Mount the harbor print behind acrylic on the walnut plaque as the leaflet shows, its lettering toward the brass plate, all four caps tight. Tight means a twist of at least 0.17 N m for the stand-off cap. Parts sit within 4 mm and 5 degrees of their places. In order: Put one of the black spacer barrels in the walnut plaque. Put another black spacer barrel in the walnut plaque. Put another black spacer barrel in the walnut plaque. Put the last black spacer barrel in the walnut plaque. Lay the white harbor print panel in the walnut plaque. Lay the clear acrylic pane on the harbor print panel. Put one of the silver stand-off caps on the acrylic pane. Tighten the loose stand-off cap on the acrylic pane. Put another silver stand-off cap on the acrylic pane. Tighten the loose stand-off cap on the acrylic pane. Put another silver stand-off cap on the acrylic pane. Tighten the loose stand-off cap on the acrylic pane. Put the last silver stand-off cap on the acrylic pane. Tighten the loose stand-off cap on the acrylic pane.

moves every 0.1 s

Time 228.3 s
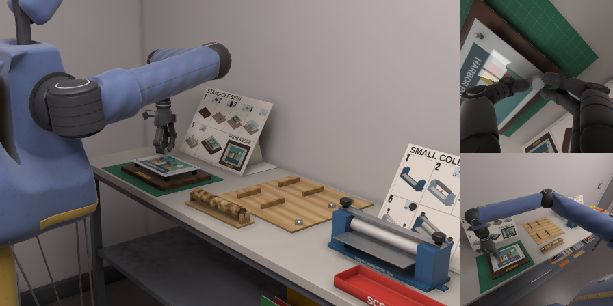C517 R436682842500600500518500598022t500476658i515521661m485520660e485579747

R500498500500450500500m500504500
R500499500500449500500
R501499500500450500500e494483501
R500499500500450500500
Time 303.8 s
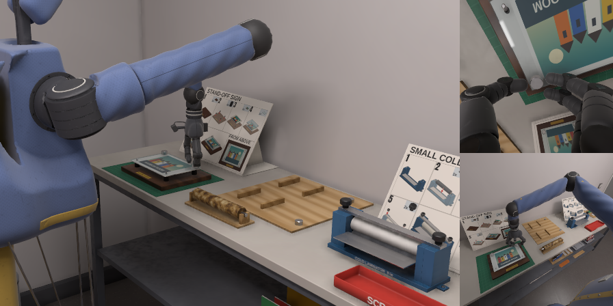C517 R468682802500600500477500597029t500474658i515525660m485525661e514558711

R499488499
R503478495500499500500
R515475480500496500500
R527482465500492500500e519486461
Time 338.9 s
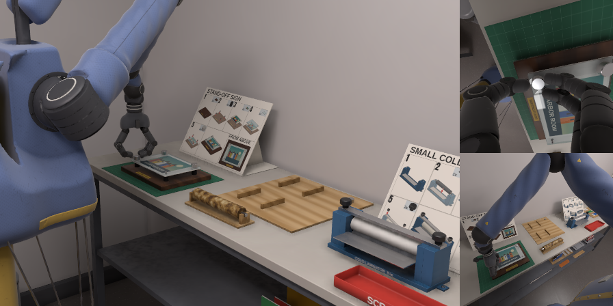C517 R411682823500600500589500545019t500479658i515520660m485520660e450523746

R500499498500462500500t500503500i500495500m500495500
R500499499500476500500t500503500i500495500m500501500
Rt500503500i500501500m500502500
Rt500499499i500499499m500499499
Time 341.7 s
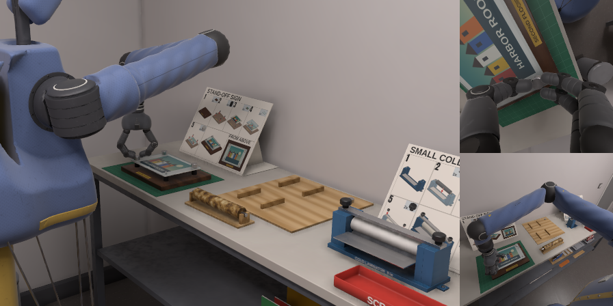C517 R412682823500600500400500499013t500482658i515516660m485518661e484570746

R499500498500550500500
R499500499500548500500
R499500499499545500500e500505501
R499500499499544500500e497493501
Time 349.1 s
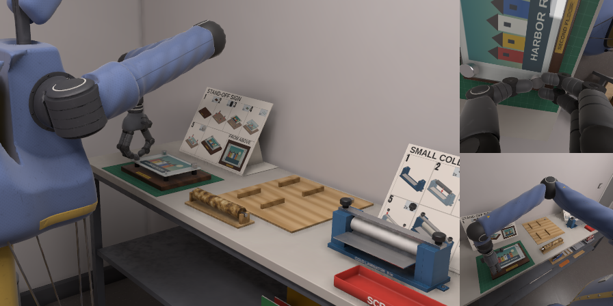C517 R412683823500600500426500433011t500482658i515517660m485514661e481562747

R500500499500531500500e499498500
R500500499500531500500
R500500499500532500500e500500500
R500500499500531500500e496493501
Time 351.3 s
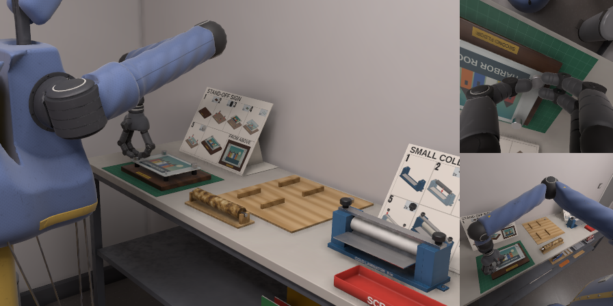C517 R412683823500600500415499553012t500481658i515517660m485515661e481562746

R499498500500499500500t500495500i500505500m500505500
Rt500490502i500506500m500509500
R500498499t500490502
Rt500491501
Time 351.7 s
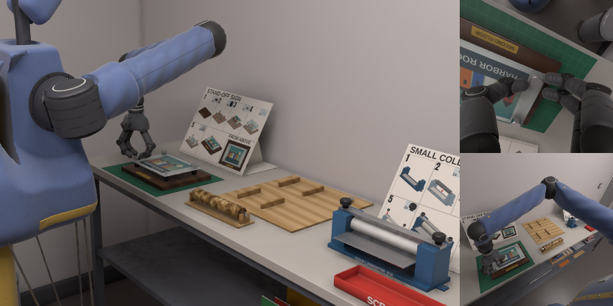C517 R412683823500600500415499552028t500473660i515523661m485523661e481562746

Rt500500499m500502499
R499499499500501499500t500503499
R499499499500507499500
R499498499500515500500e499497500
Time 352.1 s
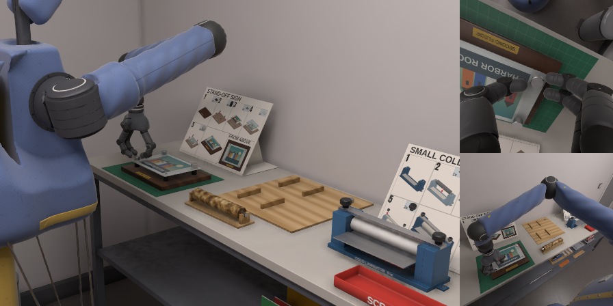C517 R412683823500600500417500556029t500473659i515524661m485525660e481562746

R499498499500518500500e496490500
R499497500500517500500
R499498500500511500500
hold
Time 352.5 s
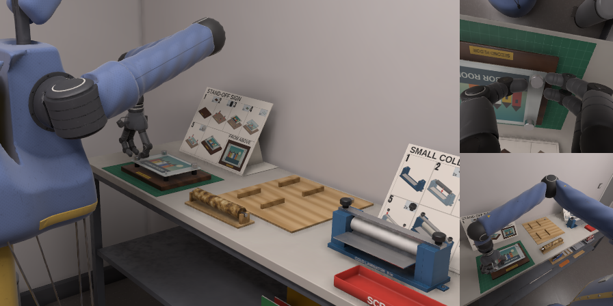C517 R412682823500600500432500573028t500474659i515524661m485525660e480560746

hold
R499499499500500500500
R499497499
R500488499e500493498
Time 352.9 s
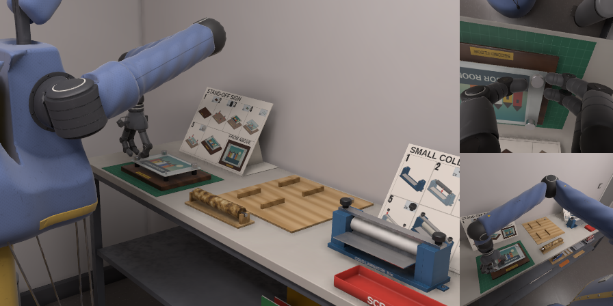C517 R412681823500600500432500573028t500474659i515524661m485525660e481560746

R504479497e503485493
R521476490e516484483
R540481482500499500500e530487472
R556488477500498500500e539492465
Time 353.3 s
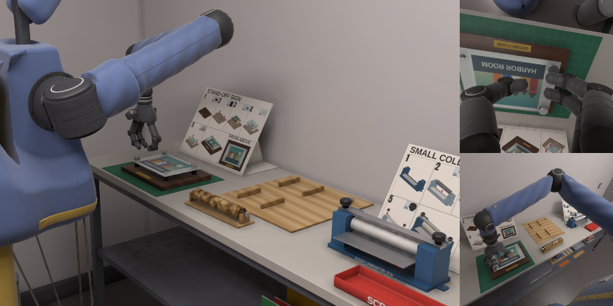C517 R424673818500600501431500573028t500474659i515524661m485525660e487553739

R560497474500497500500e540497463
R561502474499495500500e539497461
R560502474499494500500e536497460
R560501474499495500500e534497459
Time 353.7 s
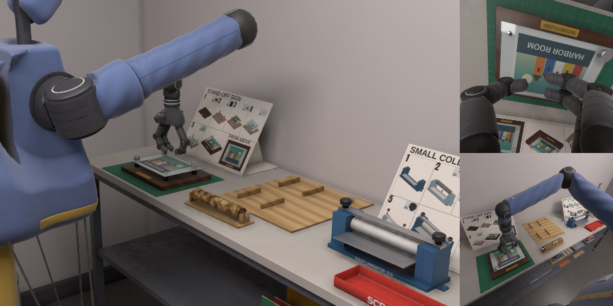C517 R450674807500600501426499568028t500474659i515524661m485525660e504551722

R560501474500495500500e531499460
R561501474500494499500e528498460
R561501475499494499500e525499462
R560501475499495499500e523500463
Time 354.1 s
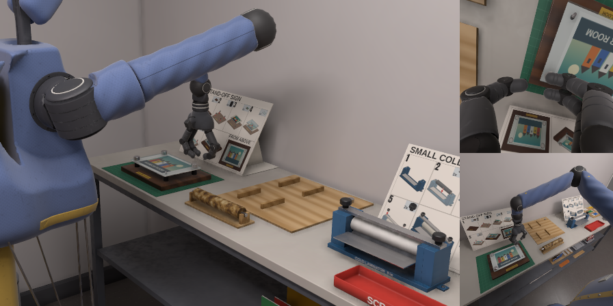C517 R477675796500600500421499561028t500474659i515524661m485525660e516550704

R559501475500495500500e521500462
R559502474500495500500e519501463
R560501474500495499500e517501465
R561501475500494499500e515501466
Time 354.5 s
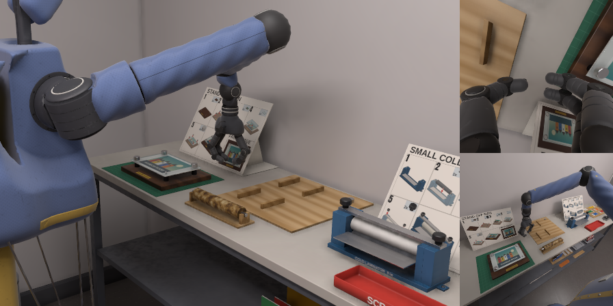C517 R503676785499600501416499555028t500474659i515524661m485525660e525549687

R560501475500494499500e513502469
R560501475500495499500e512503470
R559501475500495499500e510503473
R561502474499494499500e509505476
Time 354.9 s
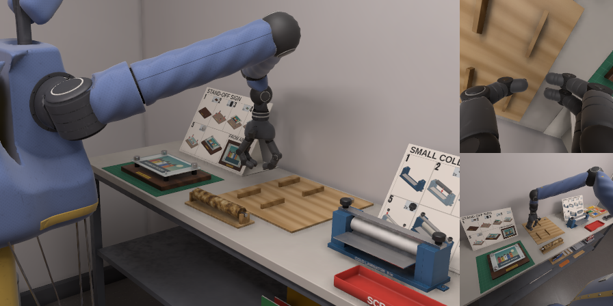C517 R530677774499600501412499547028t500474659i515524661m485525660e530549673

R560501474499494499500e507503479
R560500474500495499500e506502481
R560500475500495499500e509513480
R561500475500495499500e511521482
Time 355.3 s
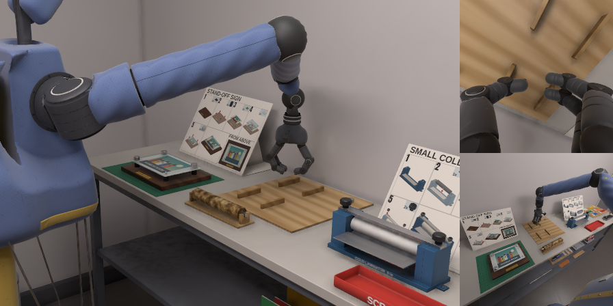C517 R556678763499600500408499540028t500474659i515524661m485525660e533551664

R560502474500495499500e508517487
R559502474500494499500e504509493
R560501475500494499500e503510498
R559499476500495498500e506520499
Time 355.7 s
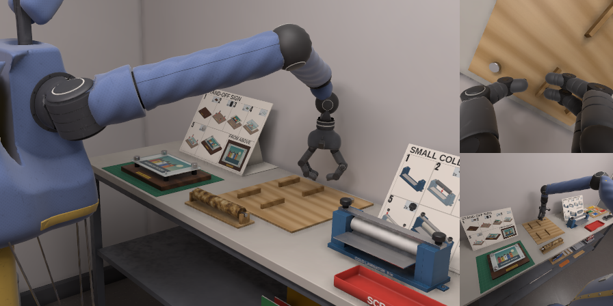C517 R582679752499600500405499532028t500474659i515524661m485525660e536556659

R558501476500495498500e506523502
R550503478500496499500e503517508
R540505483500497499500
R524508490
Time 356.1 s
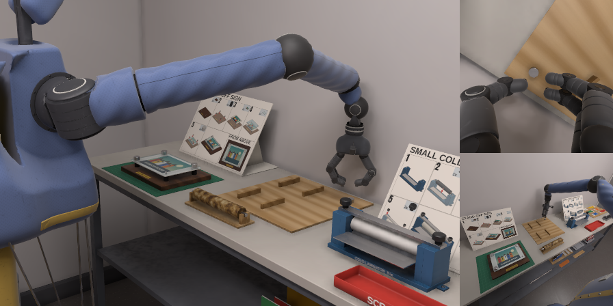C517 R603681744499600501404499527028t500474659i515524661m485525660e537562659

R510511495
R502507499
R499502500
hold
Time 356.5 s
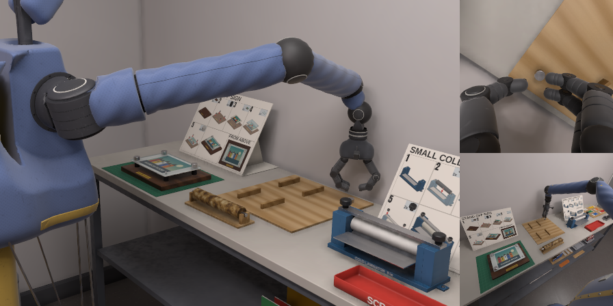C517 R605685743500600500404499527028t500474659i515524661m485525660e538564660

hold
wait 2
R498498501
R497497501
hold
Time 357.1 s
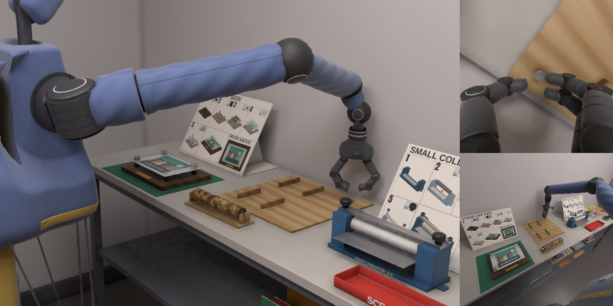C517 R604684744500600500404500527028t500474659i515524661m485525660e538564660

hold
hold
hold
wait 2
R496508499
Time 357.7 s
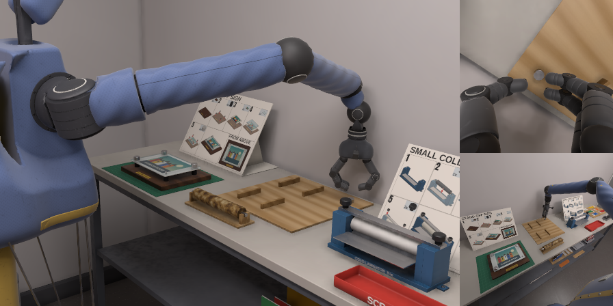C517 R604684744500600500404500527028t500474659i515524661m485525660e538564660

R495518499e503519503
R496522499e504525503
R497517500e504524504
R498508500
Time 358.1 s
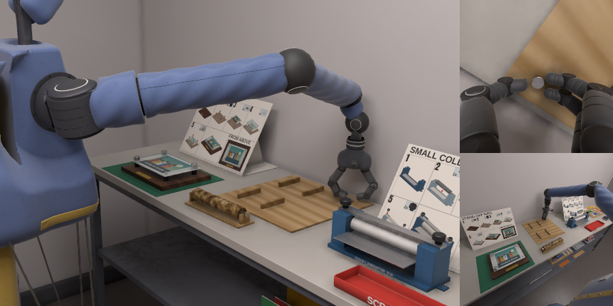C517 R603693743500600500404499527028t500474659i515524661m485525660e539571659

R498501500
hold
Rt500504500i500495499m500496500
Rt500505500i500494499m500495500
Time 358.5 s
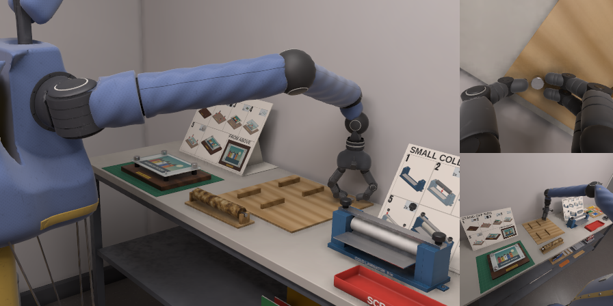C517 R603693743500600500404500527025t500476659i515522660m485523660e539572659

hold
Rt500503500i500495500m500495500
Rt500503500i500495500m500495500
Rt500503500i500495500m500495500
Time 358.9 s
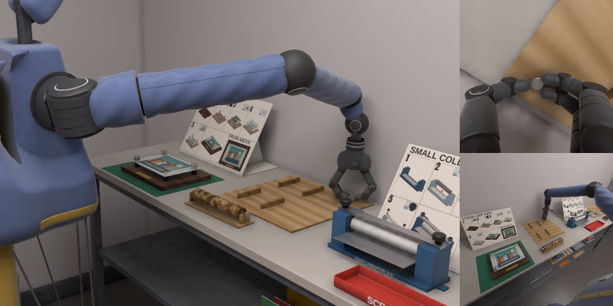C517 R603693743500600500404500527014t500480659i515516660m485517660e539572659

Rt500504500i500495500m500495500
Rt500500499i500499499m500500499
Rt500502498i500498499m500498499
Ri500499498m500498498
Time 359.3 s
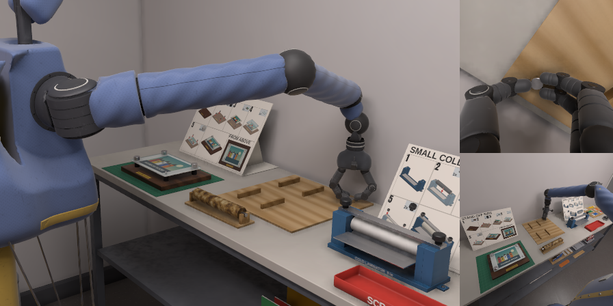C517 R603693743500600500404500527013t500480658i515515660m485516660e539572659

hold
R498498500t500504499i500497499m500496499
hold
hold
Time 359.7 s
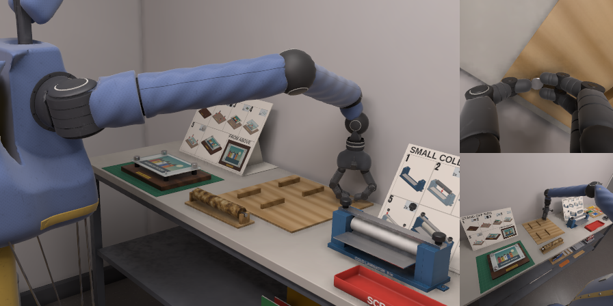C517 R603693743500600500404500527013t500481659i515515660m485516660e539572659

R498489500t500503498
R495480501
R483472504500497500500
R469470507499491500500
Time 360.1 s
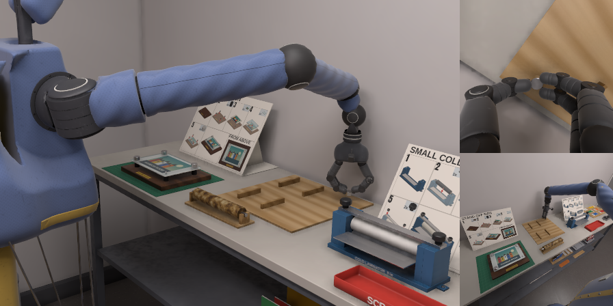C517 R599685744500600500403500524012t500480659i515515660m485516661e539568657

R455477510499480500500
R445487513500468500500t500504498m500496498e496480496
R442495514500460501500t500505498i500497498
R441495515500456501500m500496497
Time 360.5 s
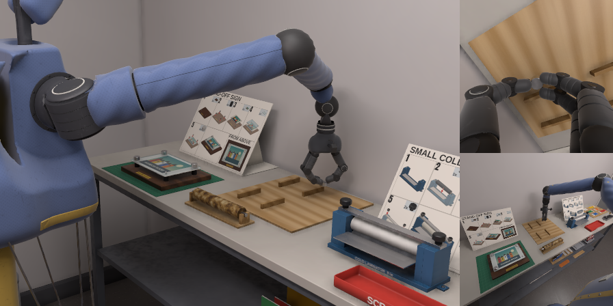C517 R577681750501600500403501476012t500481659i515515660m485516661e537558653

R441496515500455501500
R440495514500455501500e498495504
R441496514500456501500e499499506
R441496514500455501500
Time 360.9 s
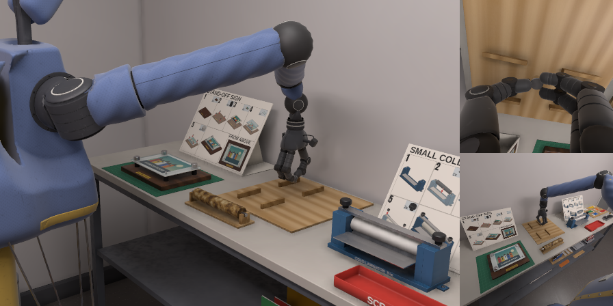C517 R552680756501600500439501421012t500481659i515515660m485516660e536554654

R441495515500455501500
R441495515500456501500
R441495514500456501500e491486521
R442496513499456501500e489484524
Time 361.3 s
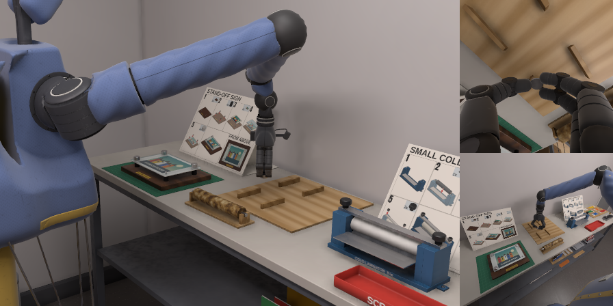C517 R528678762501600500500500400012t500481659i515515660m485516660e533547661

R442495514500455501500e488485525
R441496514500455501500e488487526
R442495514500456501500e487487527
R442495514500456501500e485487530
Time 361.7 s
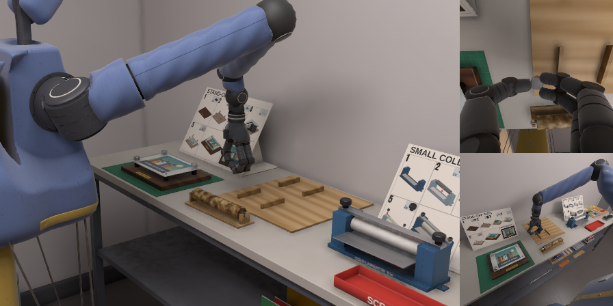C517 R506677767501600500555500416012t500481659i515515660m485516660e527539672

R442496514500455501500e483487531
R442496514500456501500e482487532
R442495514500456501500e479487534
R442495514500456501500
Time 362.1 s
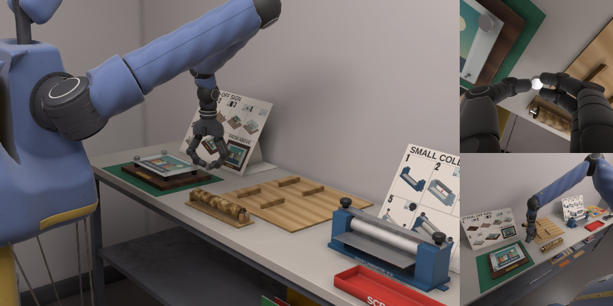C517 R479676773500600500597500476012t500480659i515514660m485516660e518532686

R441496514500455501500
R442495515500456501500
R444496514500456501500e471488535
R447497513500458501500
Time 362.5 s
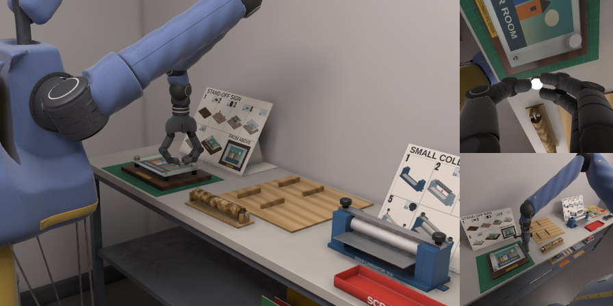C517 R455674779500600500592500540012t500480659i515514660m485516660e506526702

R454500510500464501500
R464504508500474501500
R479509505501486501500
R491511502
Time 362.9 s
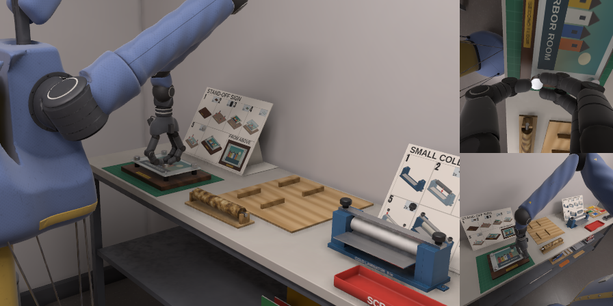C517 R442677782500600500574500567012t500480659i515514660m485516660e497525712

R497507500500499500500
R498502500500500500500
R498499500
hold
hold
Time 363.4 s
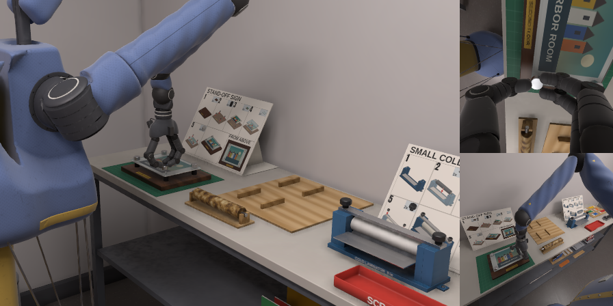C517 R442679782500600500574500567012t500480659i515514660m485516660e497527714

hold
hold
hold
hold
hold
R499500500
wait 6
R499500500
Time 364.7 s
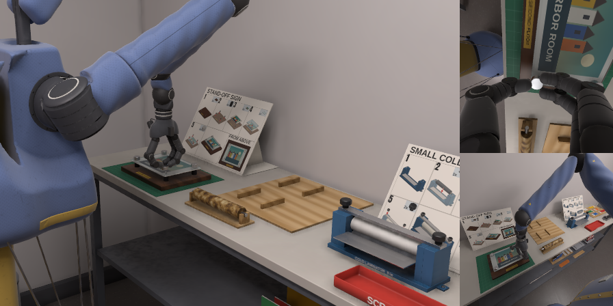C517 R442679782500600500574500567012t500480659i515514660m485516660e497527714

R500502501
R501503503
R501503502
R499503501
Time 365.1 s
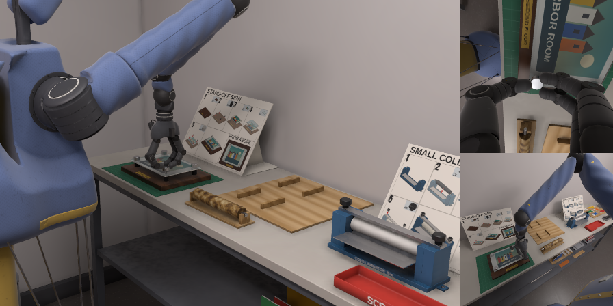C517 R443680783500600500574500567012t500480659i515514660m485516660e498528714

R498503500
R498502500
R499502500
R499503500
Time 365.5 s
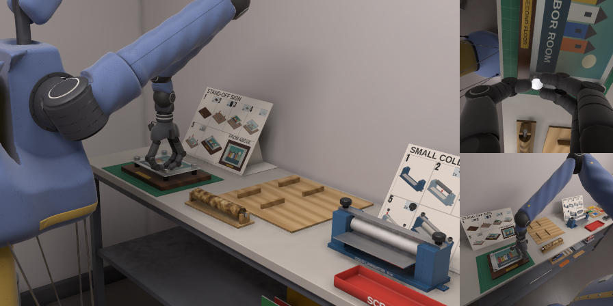C517 R443682783500600500574500567012t500481658i515515660m485517660e498529715

R499499500
hold
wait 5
Rt500505497i500496498m500494497
R499500501500503500500
